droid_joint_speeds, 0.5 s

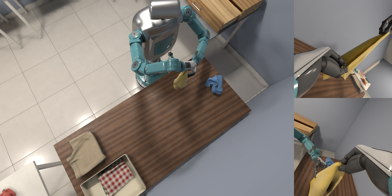R joints 111 29 -56 67 112 -90 -10, 517 -109 526, -10 24 -96, 44 88 17, 0, tips 13 43 124, 21 49 125, 6 50 127. L joints 47 32 -53 110 78 -14 67, 477 -48 313, -20 -98 5, -98 20 0, 0, tips 15 -43 123, 21 -53 125, 5 -51 123. Torso joints 306. Base. Camera 783 -613 1487, -24 16 -96, 55 83 0

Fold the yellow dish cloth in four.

[-0.06, 0.32, -0.15, 0.70, -0.33, 0.35, 0.82, 1.00, 0.000, 0.000, 0.000, 0.000, 0.000, 0.000, 0.000, 0.000, 0.000, 0.28, 0.36, 0.06, 0.19, -0.04, -0.49, 0.07, 1.00, 0.000, -0.002, 0.001, 0.000, 0.000, 0.000, 0.000, 0.000, 0.000, 0.004, 0.000, 0.000, 0.000]
